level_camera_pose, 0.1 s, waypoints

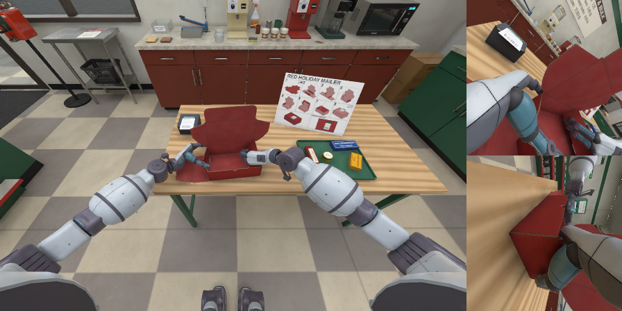R 101 670 540, -7 60 80, -99 2 -10, 44, tips 21 25 153, 30 93 154, 6 86 154. L -123 650 521, 98 19 6, 9 -14 -99, 119, tips 24 32 141, 30 -107 156, 5 -148 142. Base. Head 0 52. Camera 716, 0 79 62, 100 0 0
R525668385493560580401502490044t500500500i500500500m500500500 L469662380598519506509486401119t500500500i500500500m500500500 B500500500 E500500

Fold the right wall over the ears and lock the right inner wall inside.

R526668386494558581400503491041t500501500i501499500m500494500 L470664380598519506507491401119t481497499i500507500m500501501 E501500
